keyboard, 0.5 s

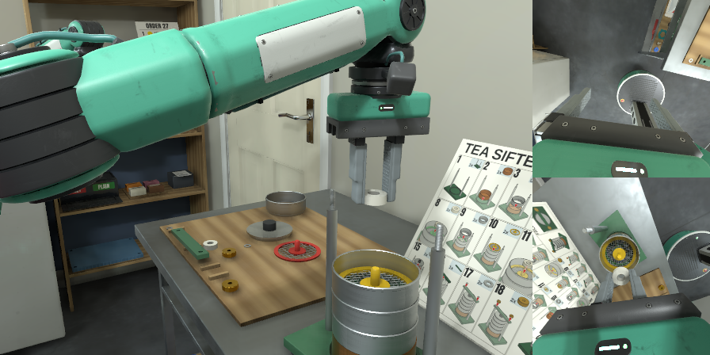R 130 165 532, 0 100 1, -99 0 -17, 29. L -475 144 1245, 0 100 0, 51 0 -86, 110. Base. Camera 419, -1 26 97, 100 2 0

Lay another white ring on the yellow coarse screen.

R> d5 f72 s7 x28
